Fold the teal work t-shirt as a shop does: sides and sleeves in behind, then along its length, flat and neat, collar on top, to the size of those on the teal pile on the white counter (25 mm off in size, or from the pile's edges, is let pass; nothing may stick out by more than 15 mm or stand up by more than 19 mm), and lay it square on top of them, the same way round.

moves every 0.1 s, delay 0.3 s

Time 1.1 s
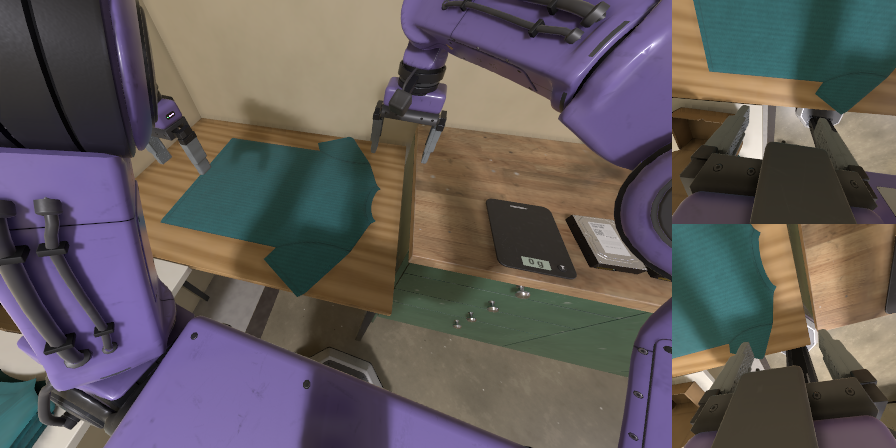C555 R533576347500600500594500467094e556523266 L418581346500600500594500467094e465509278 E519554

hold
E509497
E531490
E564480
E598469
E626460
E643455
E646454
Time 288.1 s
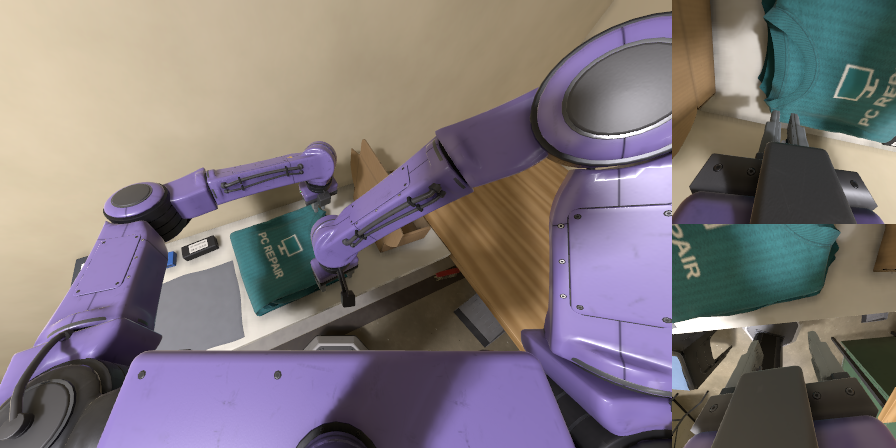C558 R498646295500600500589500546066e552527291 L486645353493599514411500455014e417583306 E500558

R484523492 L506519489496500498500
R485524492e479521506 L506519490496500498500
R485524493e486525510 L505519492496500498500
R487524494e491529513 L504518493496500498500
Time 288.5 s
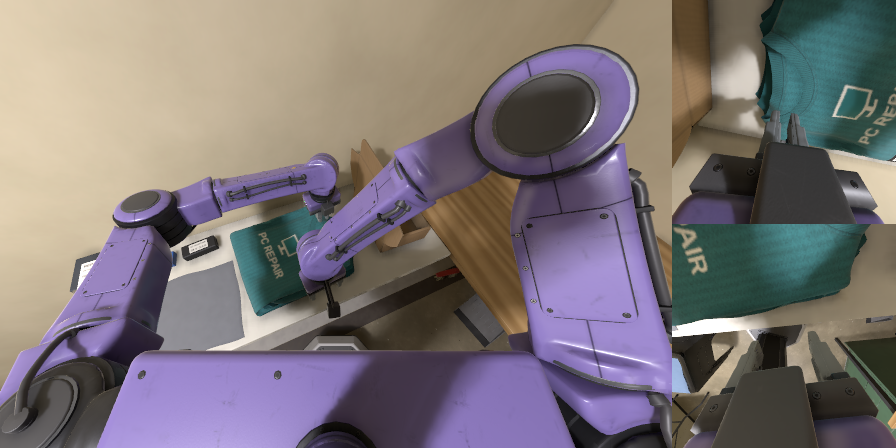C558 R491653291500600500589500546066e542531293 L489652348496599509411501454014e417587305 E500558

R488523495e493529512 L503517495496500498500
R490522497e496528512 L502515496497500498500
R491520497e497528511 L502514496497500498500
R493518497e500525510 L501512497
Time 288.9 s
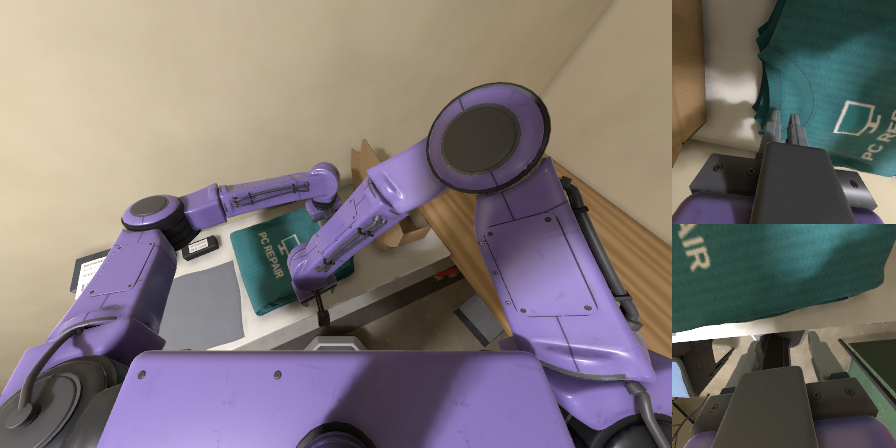C558 R486661289500600500589500546066e536539296 L491658345498600504411500454014e418591305 E500558

R495512498 L501508498
hold
hold
hold
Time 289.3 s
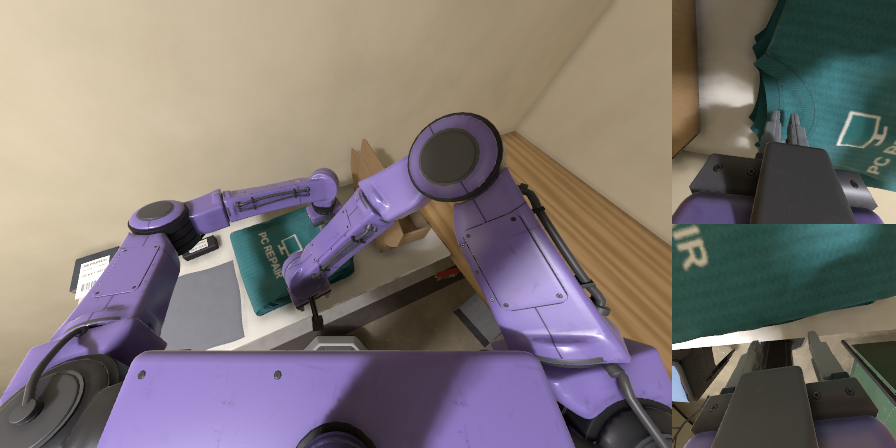C558 R483669288500600500589500546066e535550300 L492663344500600500411500454014e419594304 E500558

hold
L500501500500499500500
L499502500
hold
L499502500
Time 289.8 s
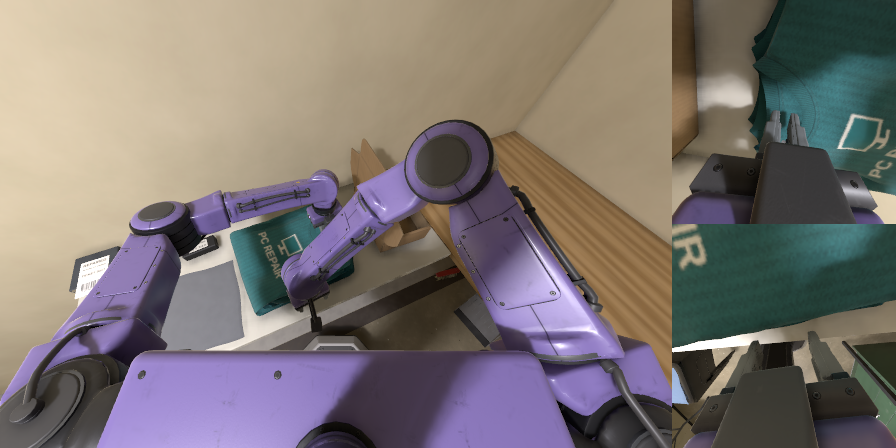C558 R482670288500600500589500546066e535551300 L492664344500600500411500454014e419594304 E500558

L500502500
L500503500
L501503499
L500503499
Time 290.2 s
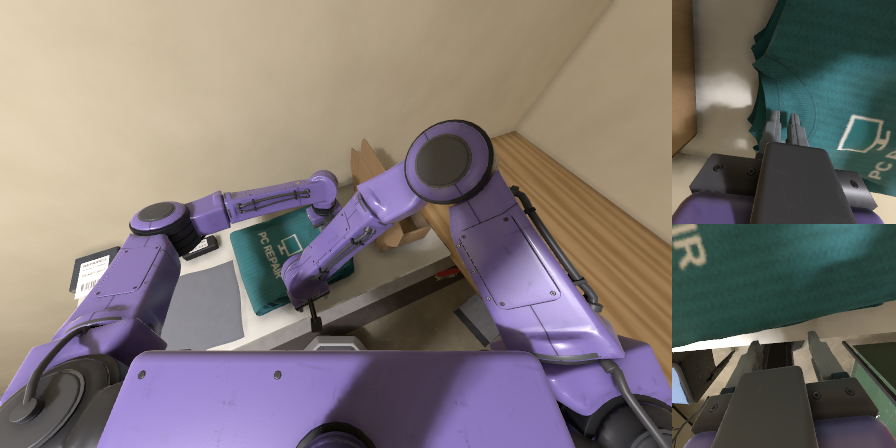C558 R482670288500600500589500546066e535550300 L491664344500600500412500453014e419594304 E500558

L500503500
L500503500
L500503500499500500500
L500503500
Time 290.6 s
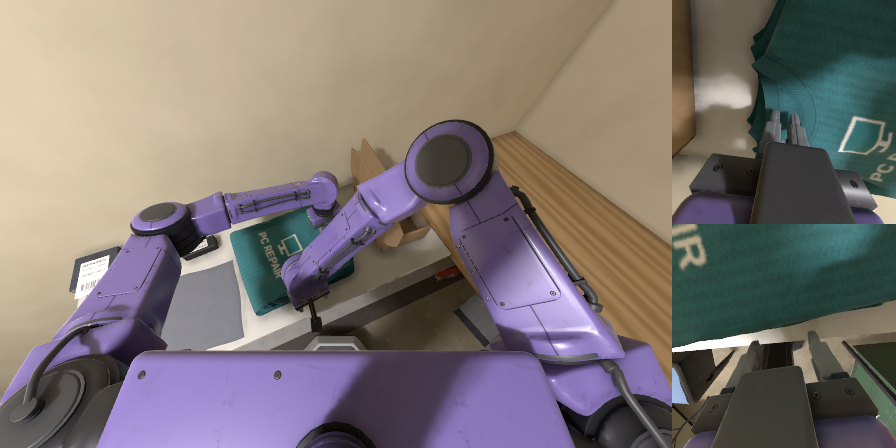C558 R482670288500600500589500546066e535550300 L491665344500600500412500453014e419594304 E500558

L500503500
L500503500
hold
L500502500
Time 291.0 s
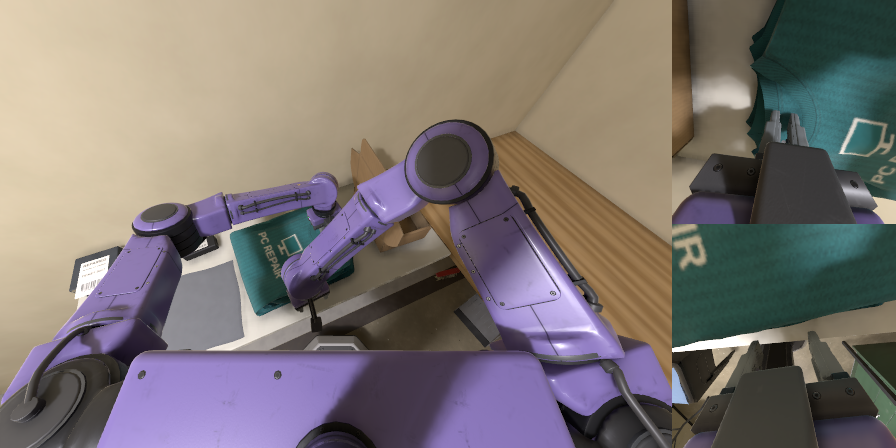C558 R482670288500600500589500546066e535550300 L491666344500600500412500453014e419595304 E500558

L500502500
L500503500
L501503500
L501503500
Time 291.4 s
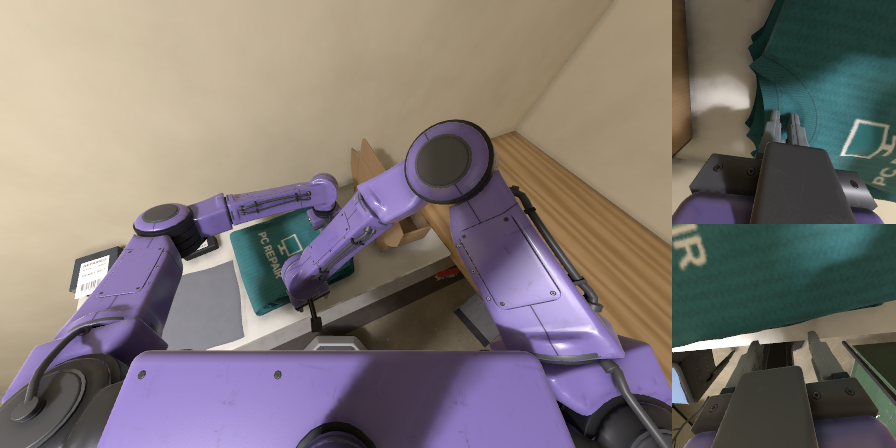C558 R482670288500600500589500546066e535550300 L491667344500600499412500453014e420595304 E500558

L500503500
L500503500e500505498
hold
L500503500
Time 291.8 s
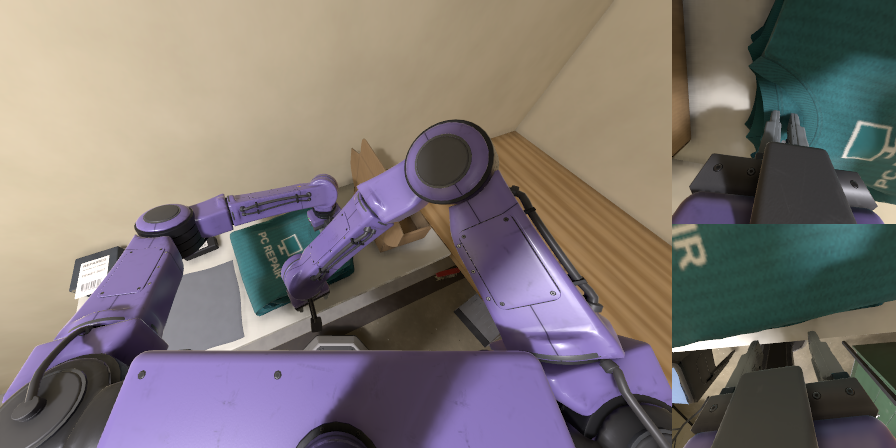C558 R482670288500600500589500546066e535550300 L492669344500600499412500453014e420596303 E500558

hold
L500503500
L500503500
L500504499
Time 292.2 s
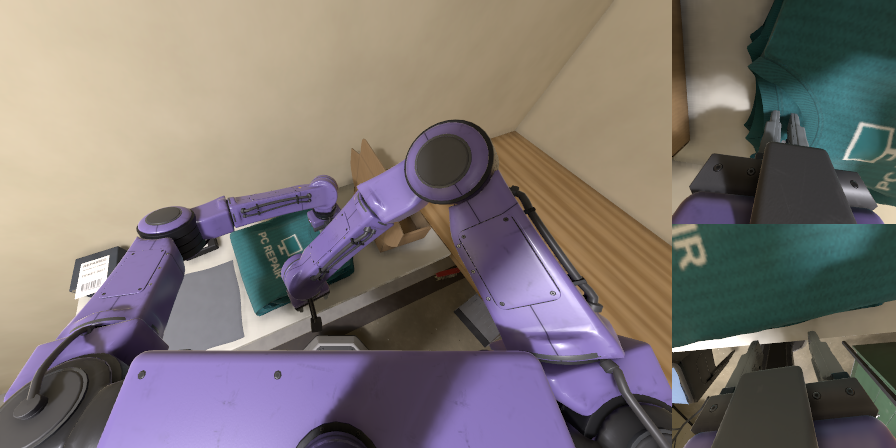C558 R482670288500600500589500546066e535551300 L491670344500600500412500453014e420597303 E500558

L500504499
L500500500
hold
hold
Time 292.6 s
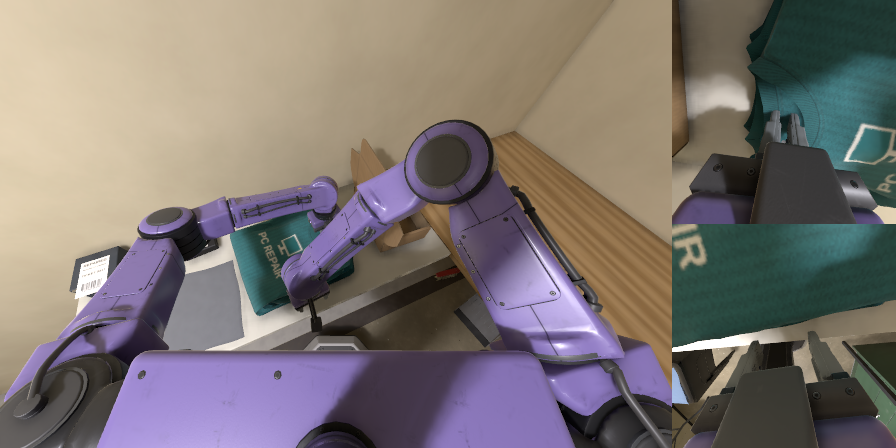C558 R482670288500600500589500546066e535551300 L492670344500600500412500453014e420597303 E500558

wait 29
L500501500
hold
L500502500
L501502500
hold
L502501501
L503501501
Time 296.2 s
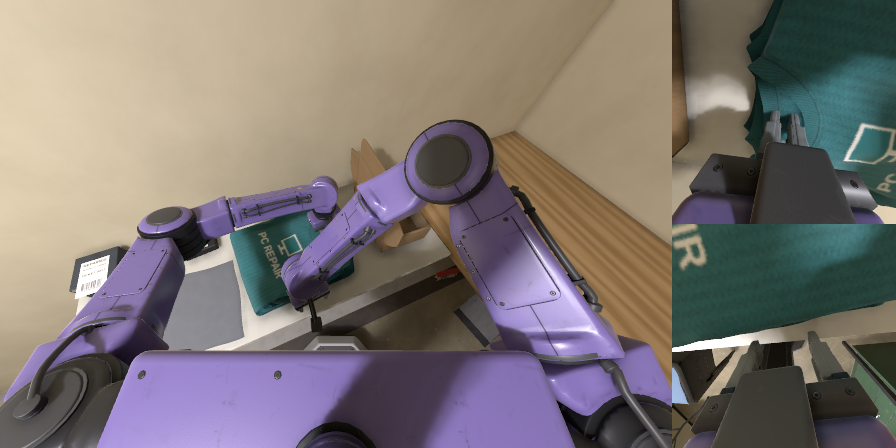C558 R482670288500600500589500546066e535551300 L492670344500600500412500453014e420597303 E500558

L504501502
L505502502
L505502502
L505501502
L505501503
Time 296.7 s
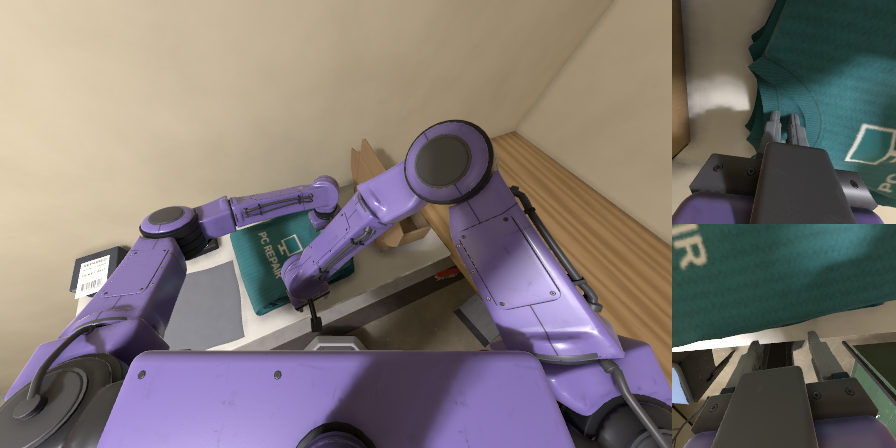C558 R482670288500600500589500546066e535551300 L492670344500600499412500453014e421597304 E500558

L505501503
L505501503
L504501502
L503501502
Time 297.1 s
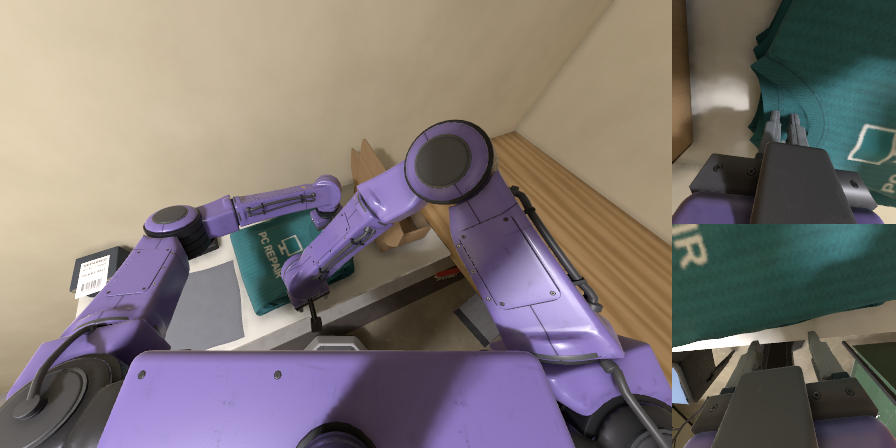C558 R482670288500600500589500546066e535551300 L494670345500600499412500453014e423597304 E500558

L503501502
hold
hold
hold
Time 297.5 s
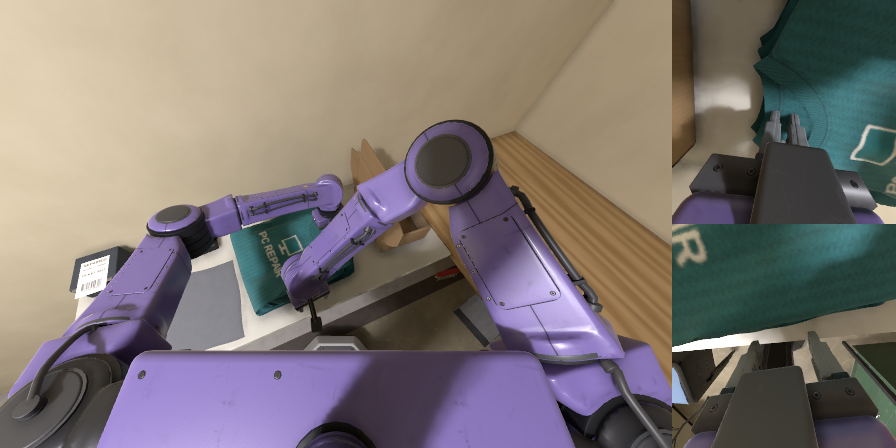C558 R482670288500600500589500546066e535551300 L495670345500600499412500453014e424597304 E500558

L501501500
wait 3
R500500500500500500492
R499500501
R499501502e505506504
R498501503e507509506
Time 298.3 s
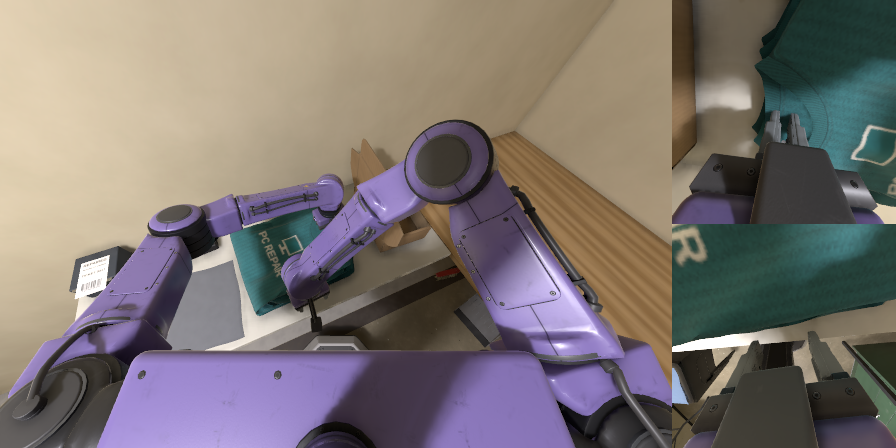C558 R482670288500600500589500546066e535551300 L495670346500600499412500453014e425597304 E500558

R498501503e509511507
R497501503e507511506
R497501504e506511505
R496501505e506512505
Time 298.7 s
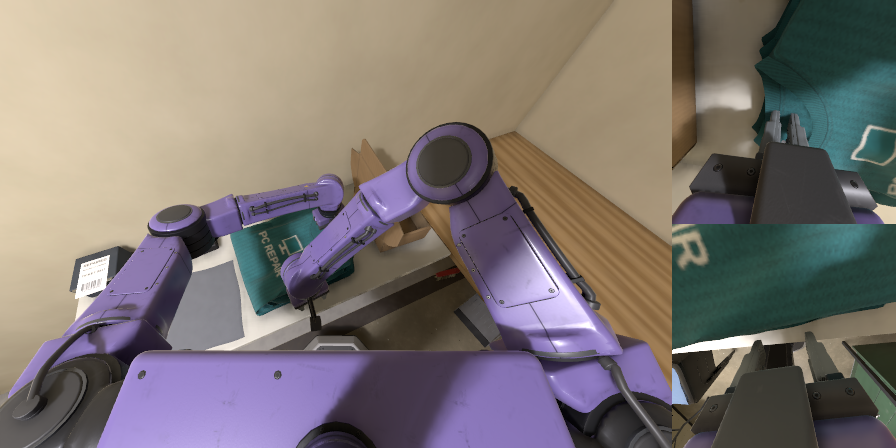C558 R482670288500600500589500546058e536552301 L495670346500600499412500453014e425597304 E500558

R496501506e505510504
R497501506e504508503
R497500506
R497500506
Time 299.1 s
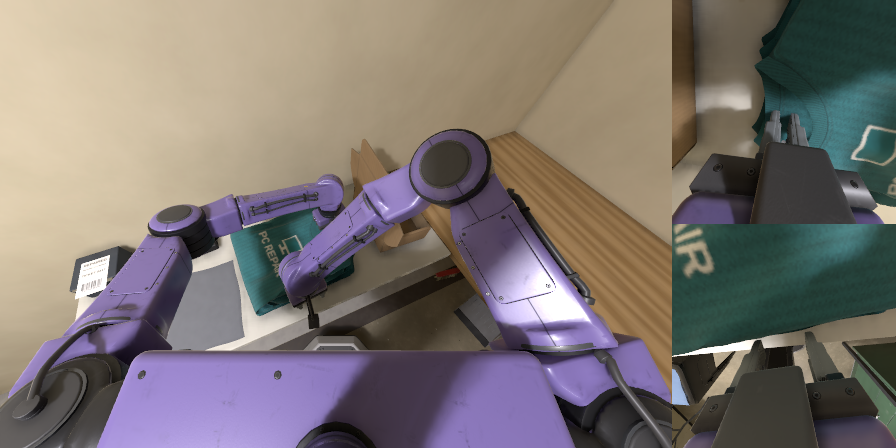C558 R481670290500600500589500546058e539556303 L495670346500600499412500453014e425597304 E500558

R496500506
R496500506
R497500506
R497500506
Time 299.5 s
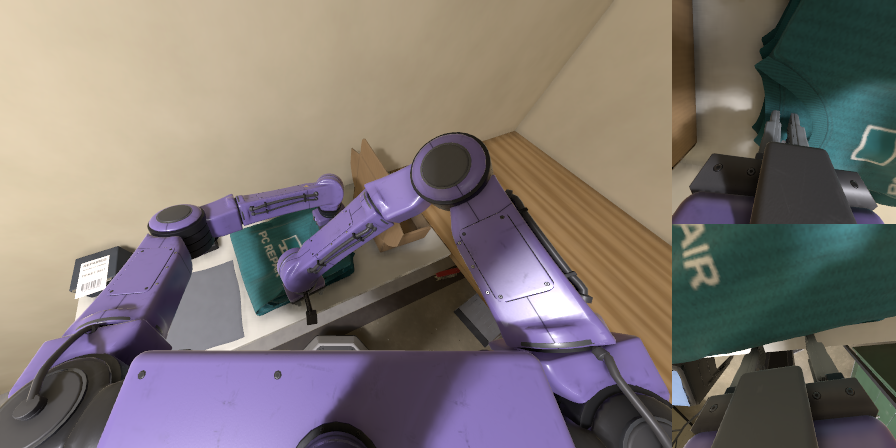C558 R479670292500600500589500546058e539558304 L495670346500600499412500453014e425597304 E500558

R498500505
R498500505
R498500504
hold
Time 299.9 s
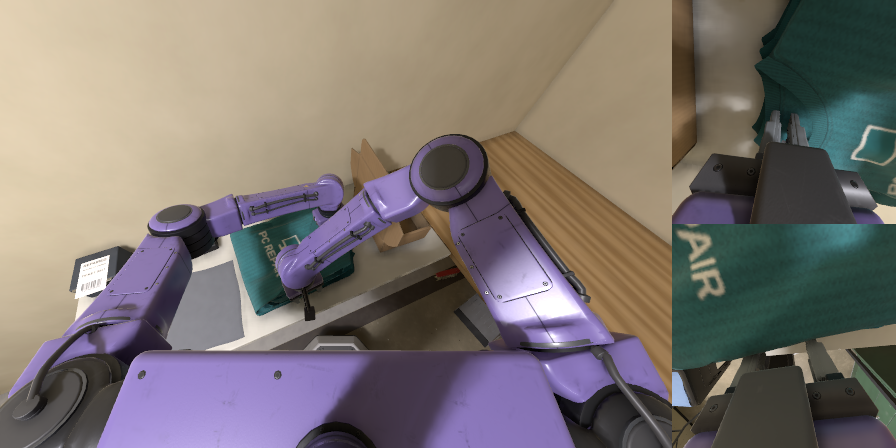C558 R478670294500600500589500546058e539559304 L495670346500600499412500453014e425597304 E500558

hold
R500501501
hold
hold
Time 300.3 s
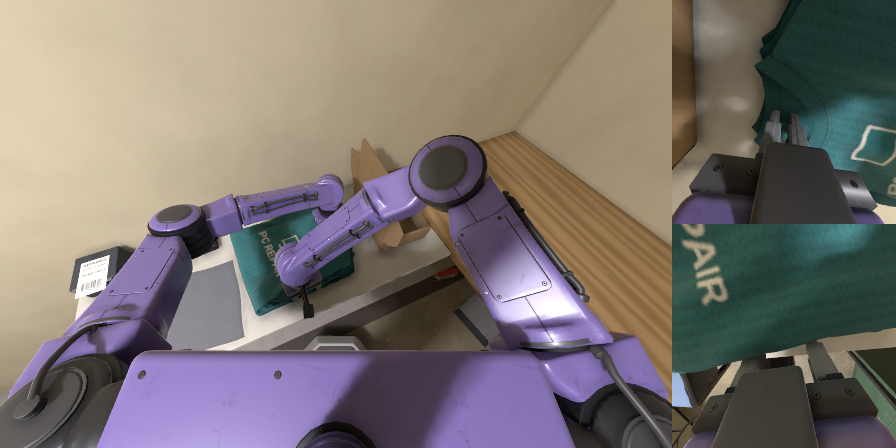C558 R478670295500600500589500546058e539559304 L495670346500600499412500453014e425597304 E500558

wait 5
R502500498 L501497500500497500500
R503500496 L500492500500494500500
R504500493 L499487499500490500500
R505499492 L497484498500488500500e493493501
R505499491 L495482496500487500500e490492500
R506499491 L493482495500486500510e489492500
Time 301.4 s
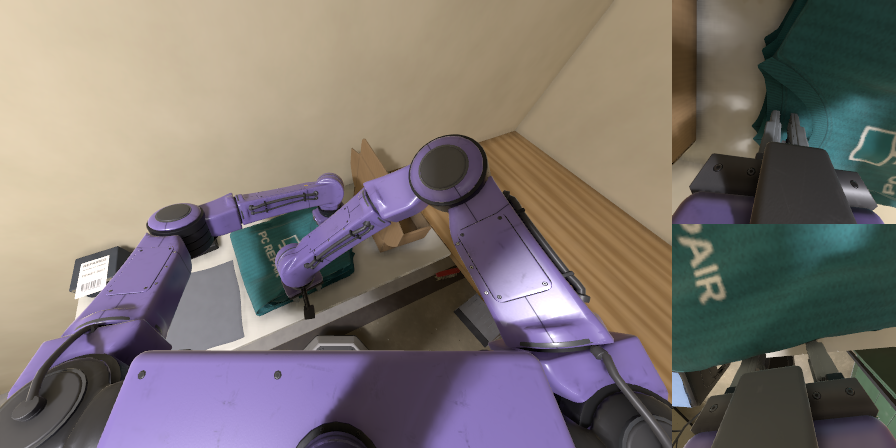C558 R478670294500600500589500546058e539558304 L495668345500600499414500448014e424595304 E500558

R506499492 L492481494500485500500e487489500
R507499492 L489482493500484500516e484488499
R507498492 L487482491500483500500e482488498
R508497492 L484482488500483500509e479488496
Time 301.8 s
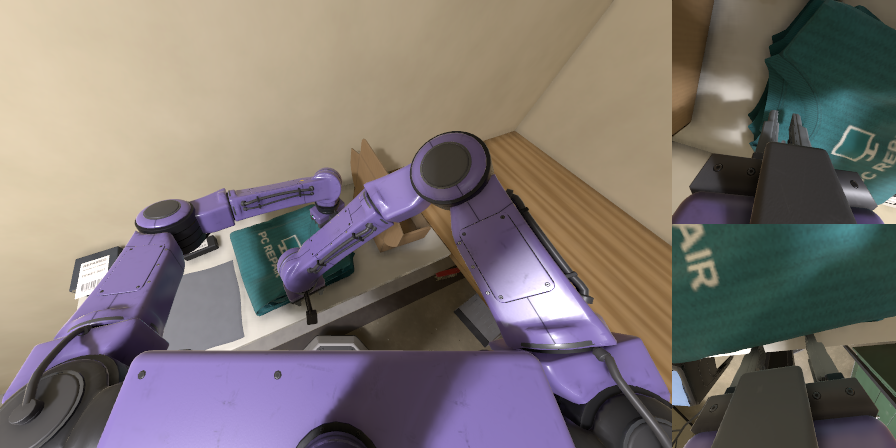C558 R480670291500600500589500546058e539557304 L493663344500600500423500437024e421593305 E500558

R507497493 L481483486500482500500
R508497494500499500506e506497501 L479484484500482500510
R508497495 L477486482499481500500
R509496495500500500506 L475487481499480500510
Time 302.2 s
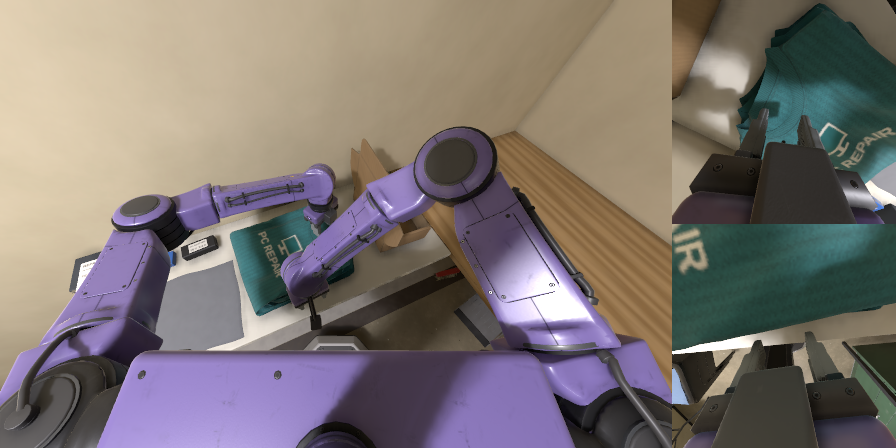C558 R482669288500600500589500546058e540555303 L489656341500600500437500422044e415589304 E500558

R509496497 L473488479499480501500
R509496497500500500506 L471490477500480501510e469489484
R509496498 L470492476500480501500e470493482
R510495499500500500506 L469495475500480500510
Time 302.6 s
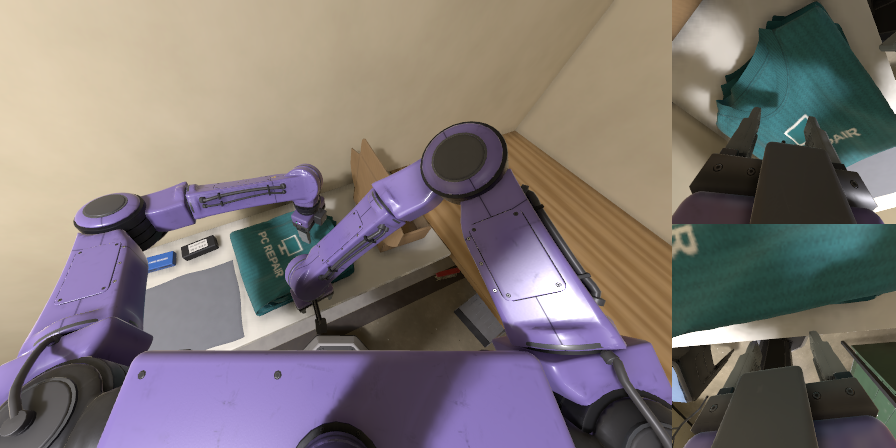C558 R485668287500600500589500546070e542553303 L479651334500600500459500409064e403583300 E500558

R510495500 L469497474499480500500
R510495501500500500506 L469498473499480500510
R510495501 L469500473499480500500
R510494502500500500506 L470502473499480500500
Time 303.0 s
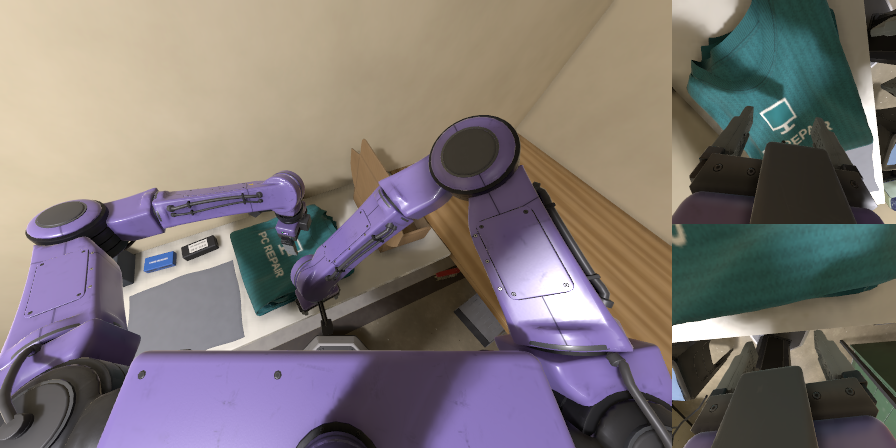C558 R489667286500600500589500546082e545551303 L469649326500600501482501402084e392581293 E500558

R510494503 L471505473499481501500
R510494504e513497501 L472506474500482501500e477501471
R510495504 L474508475500483501500
R510495504 L476509476500483500500
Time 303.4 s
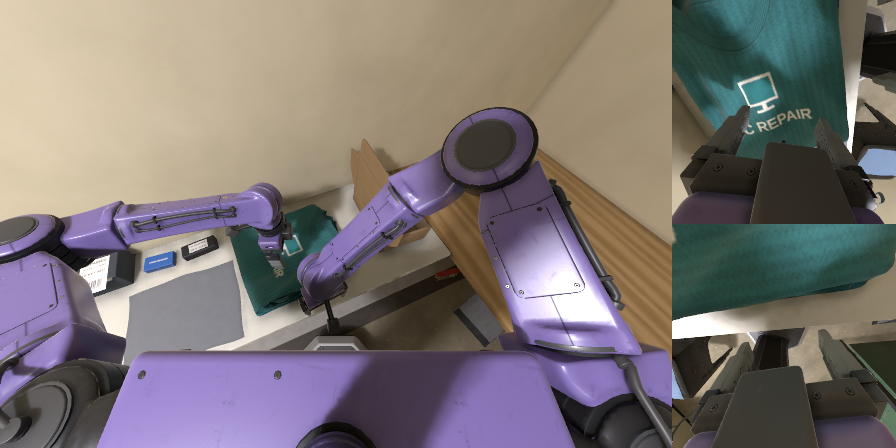C558 R492665287500600500589500547094e547549303 L460649318501600500503500400094e385579286 E500558

R510495504 L478510477499484500500
R509495504 L480510478499485500500
R509496504 L482511479500486500500
R508496504 L485511481500487500500
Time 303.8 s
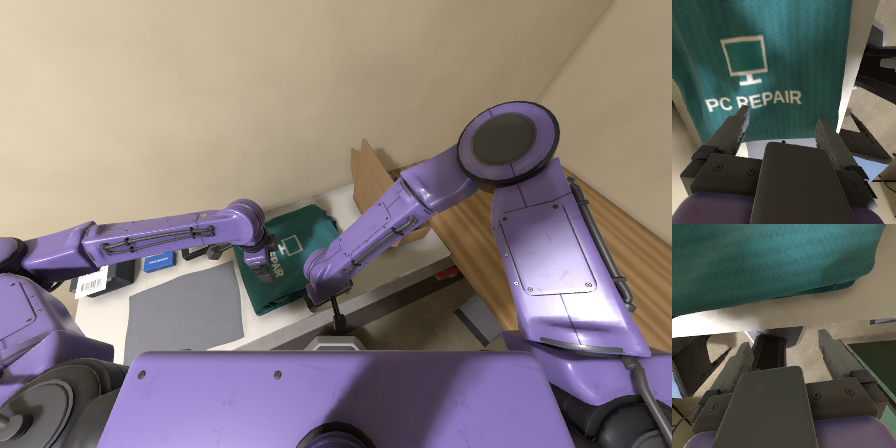C558 R495663288500600500588500547094e551548303 L451652309500600501524500403094e377579276 E500558

R508496504 L487511483500489500500
R507497503 L489509486500490501500
R505498502 L493506491
hold
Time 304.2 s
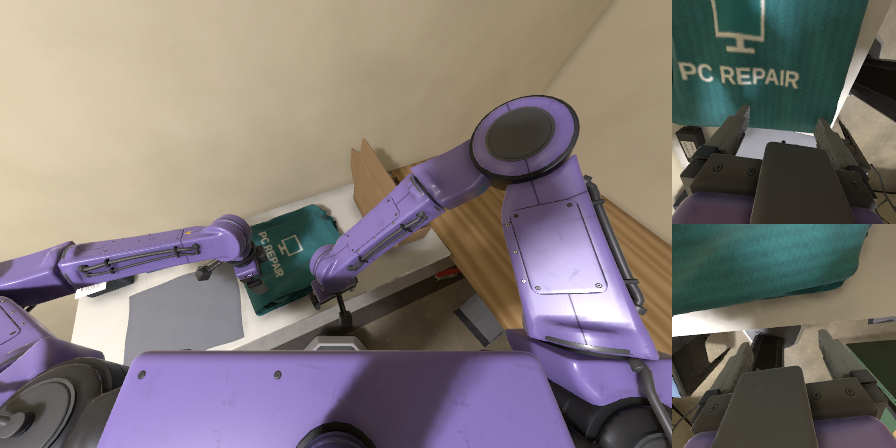C558 R498661289500600500589500547094e555546303 L445655302500600500540500408094e372579267 E500558

L500501498499499500500
hold
L500500500
L500500500
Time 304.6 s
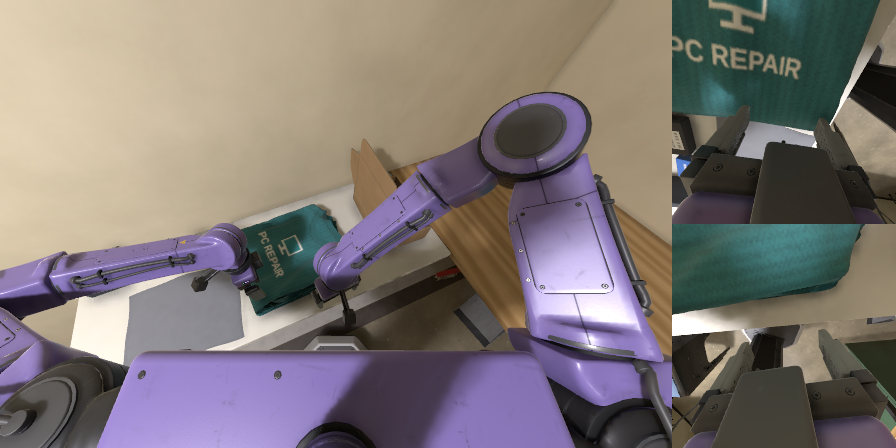C558 R500661290500600500589500546094e557545303 L442657299499600500546501411094e370579263 E500558

L502501501
L504502502
L506502504
L506502504
L506502504
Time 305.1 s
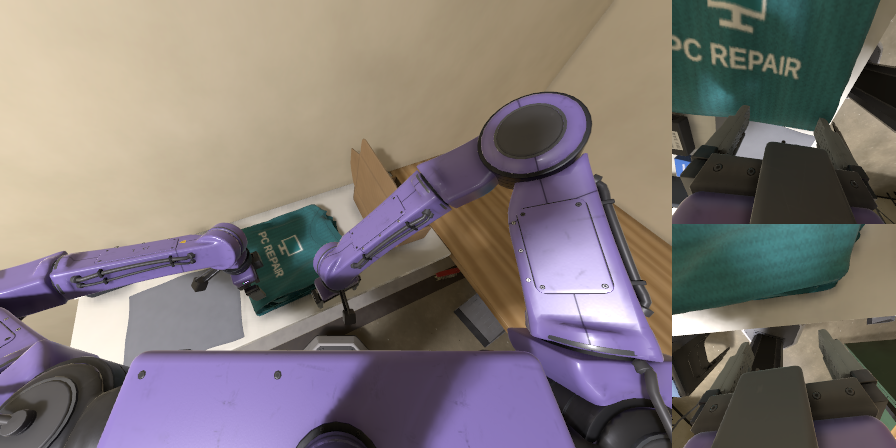C558 R500661290500600500589500546094e557545303 L442657299500600500546500411094e370580264 E500558

L506502504
L505503504
L506503503
L506503503
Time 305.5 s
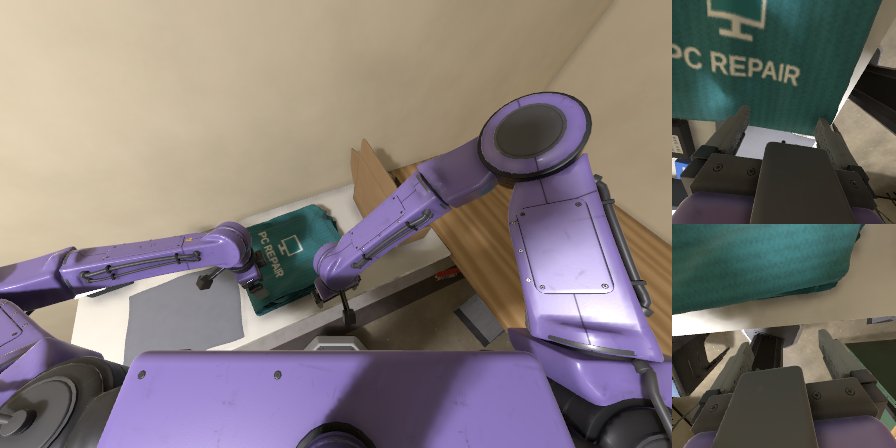C558 R500661290500600500589500546094e556545303 L444658300500600500546500411094e371580266 E500558

L505502503
L503503503
L502503501
L501504500
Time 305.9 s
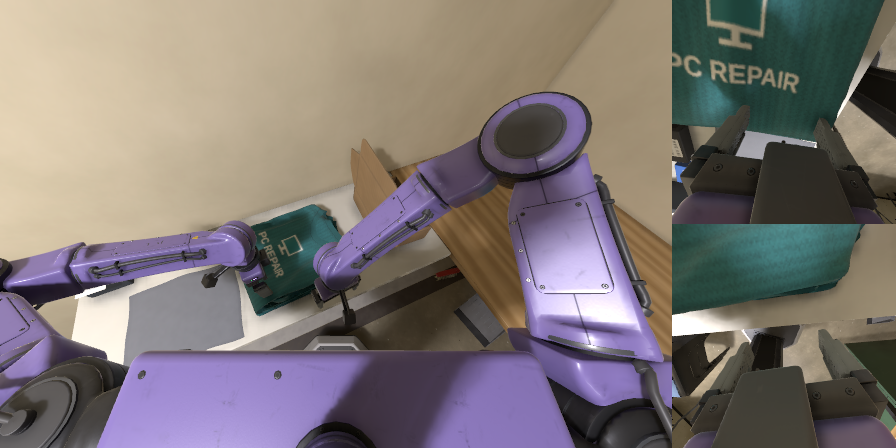C558 R500661290500600500589500546094e556545303 L446659302500600500546500411094e373581270 E500558

L500504500
L500504500
L500504500
L500504500
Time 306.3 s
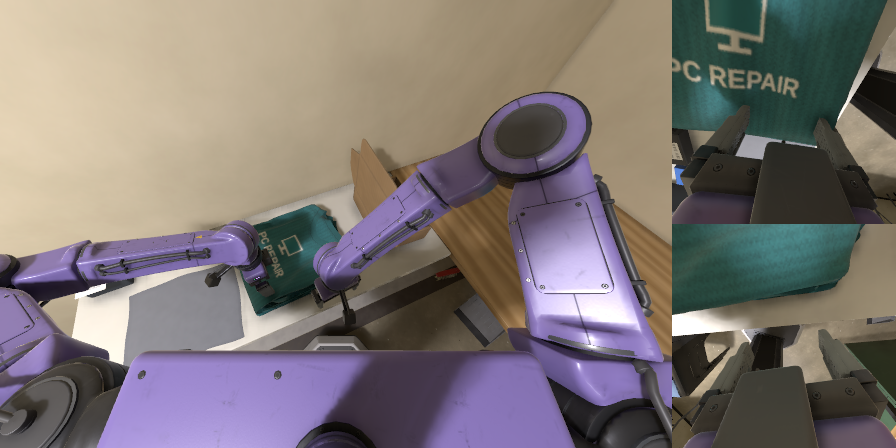C558 R500661290500600500589500546094e556545303 L447660302500600500546500411094e374581271 E500558

L500505500
L500505500e498506497
L500504500e498505497
L500504500e498503498
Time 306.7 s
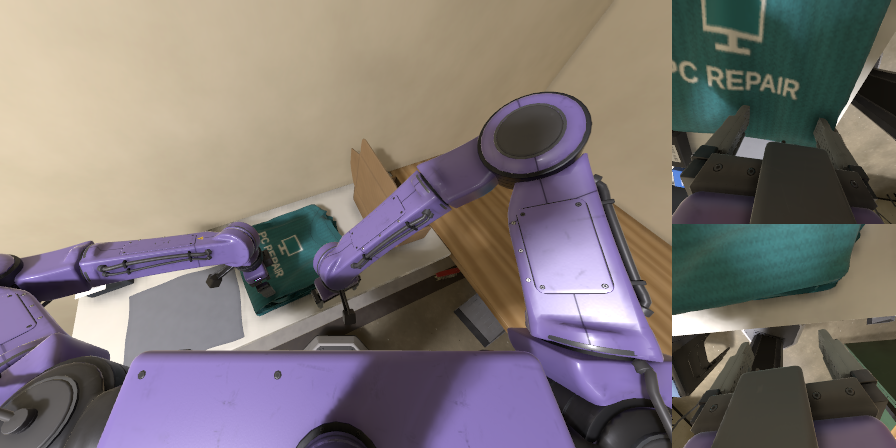C558 R500661290500600500589500546094e556545303 L447662302500600500546500411094e374582271 E500558

L500504500
L500504500
L500504500
L500504500
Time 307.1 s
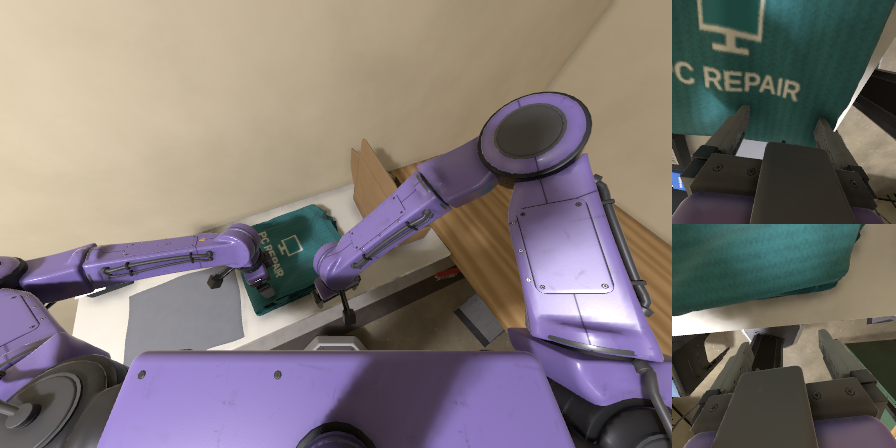C558 R500661290500600500589500546094e557545303 L447663302500600500546500411094e374583270 E500558

L501505500
L501505500
L500504500
L500504500
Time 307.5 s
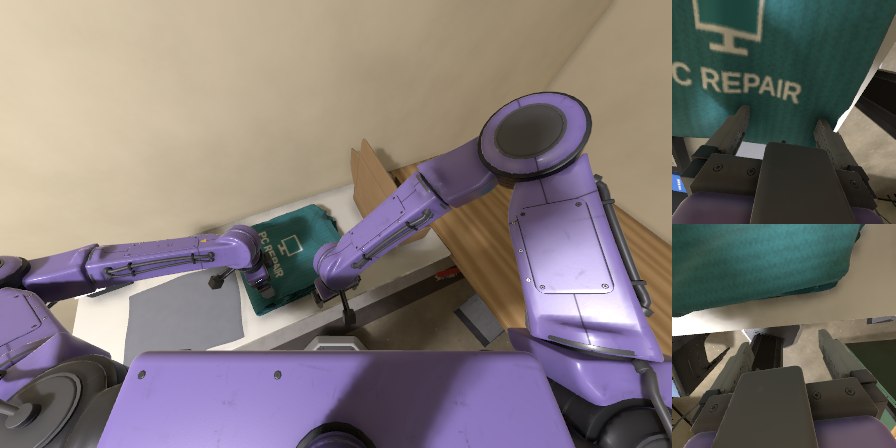C558 R500661290500600500589500546094e556545303 L447665302500600500546500411094e374583271 E500558

L500504500
L500505500
L500505500
L500505500
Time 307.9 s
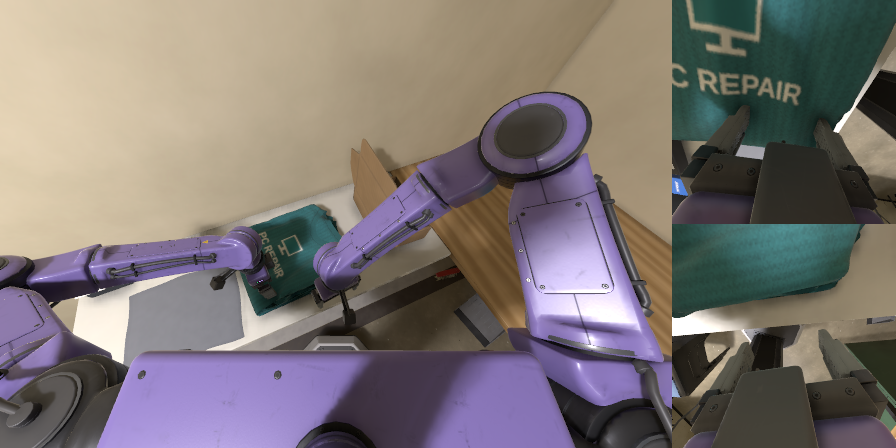C558 R500661290500600500589500546094e556545303 L447666302500600500546500411094e374584271 E500558

L500505500
L500505499
L500505499
L500499500
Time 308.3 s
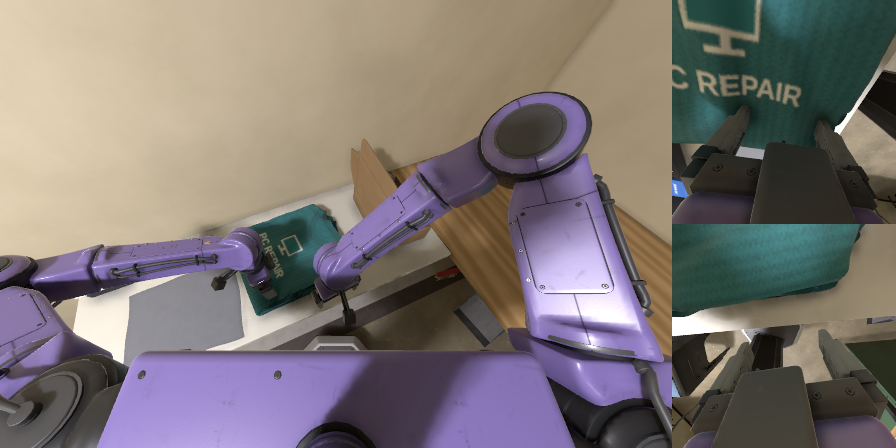C558 R500661290500600500589500546094e556545303 L447668303500600500546500411094e375584272 E500558

hold
hold
hold
hold
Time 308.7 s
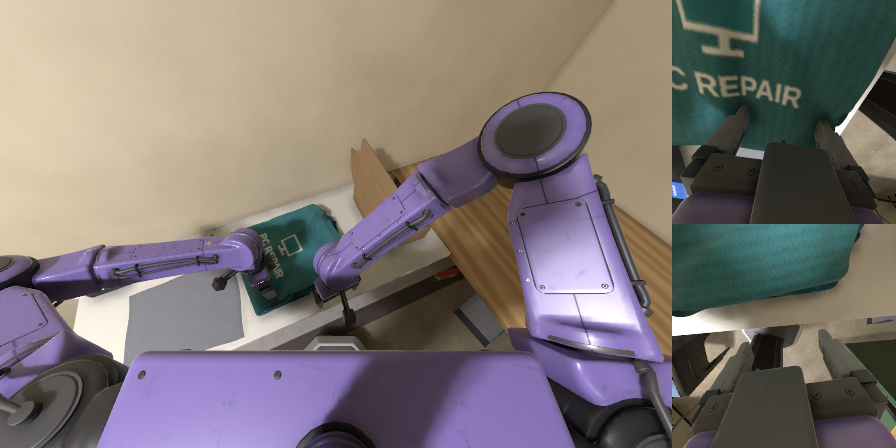C558 R500661290500600500589500546094e556545303 L447668303500600499546499411094e375585272 E500558

L500501500
L499501500501500499500
L499502499
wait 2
L500499500
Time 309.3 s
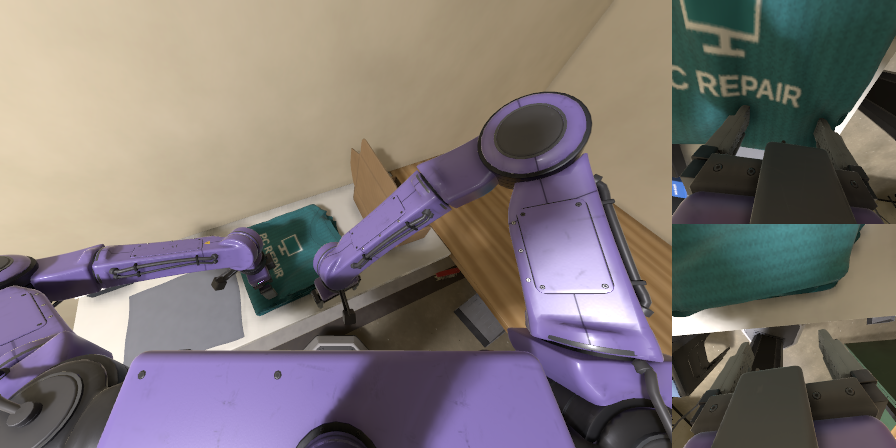C558 R500661290500600500589500546094e556545303 L447668303500600500546500411094e374584271 E500558

L499493499
L497487499
L495483497
L493483496
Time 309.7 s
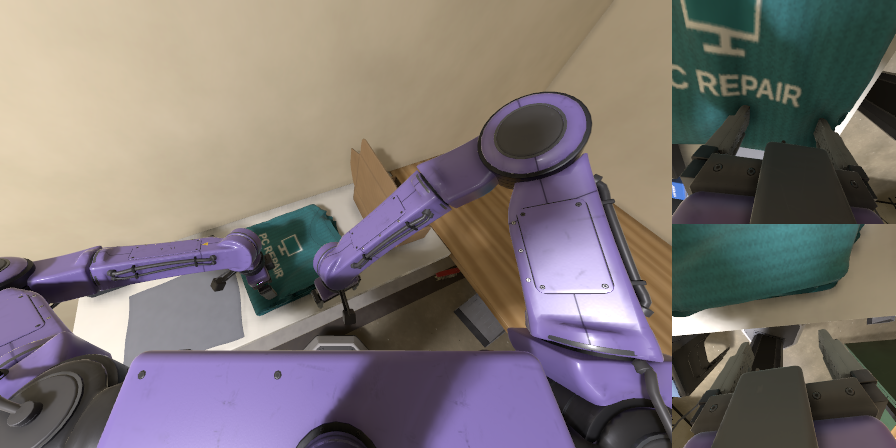C558 R500661290500600500589500546094e556545303 L447668302501600500546500411094e374584271 E500558

L490484494
L488487494
L487490493
L488494493
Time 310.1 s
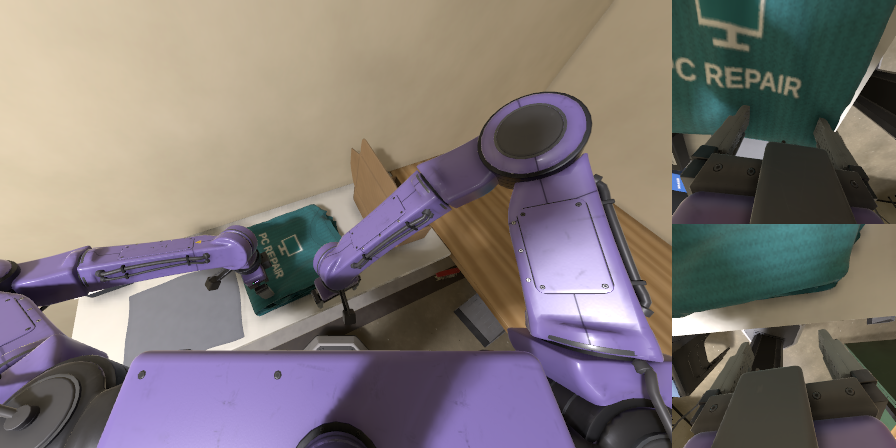C558 R500661290500600500589500546094e557545303 L446663302501600500546500411094e373582268 E500558

L489497494
L492500495
L495502497
L497503498
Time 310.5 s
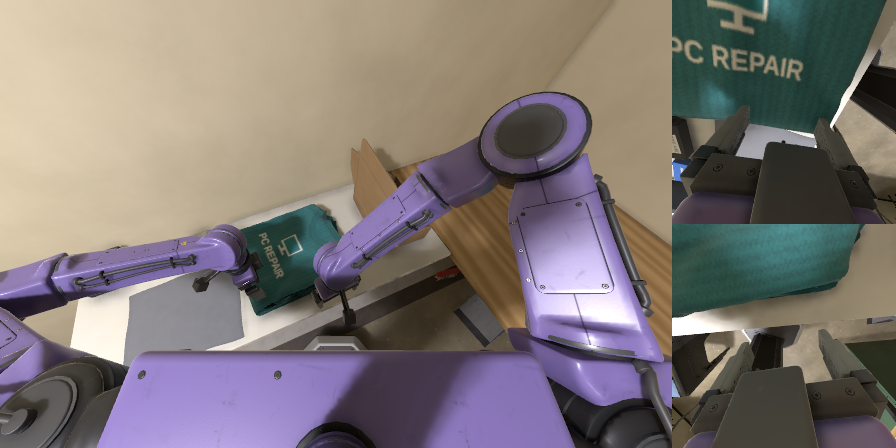C558 R500661290500600500589500546094e557545303 L441659299501600500546500411094e370580262 E500558

hold
hold
hold
hold
